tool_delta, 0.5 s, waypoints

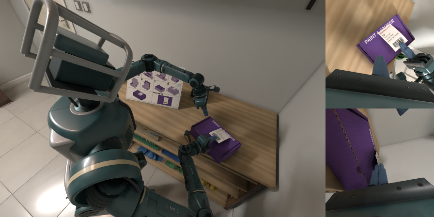R 297 670 447, 85 14 51, 12 -99 7, 0. L 261 600 564, 39 89 -24, -35 -10 -93, 0. Base. Camera 776, 2 71 71, 100 -3 0

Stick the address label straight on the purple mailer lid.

R499490499500500500500 L567505584490524536501 B500500500
